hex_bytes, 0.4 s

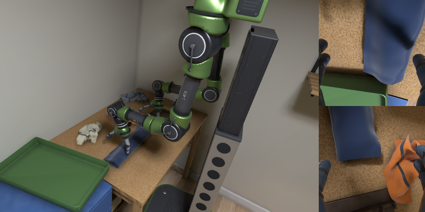R 21 832 1171, -50 84 -20, -80 -36 47, 126, tips 0 -72 145, 12 71 147, -12 71 147. L -130 852 916, -21 97 12, 85 24 -48, 126, tips 0 72 145, 12 -71 146, -12 -71 147. Base. Camera 939, 7 52 85, 99 -13 0

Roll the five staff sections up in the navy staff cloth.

A547BF95B91856D8250008008008008008008008008008008018788387B680E7FD000800800800800800800800800800800800800
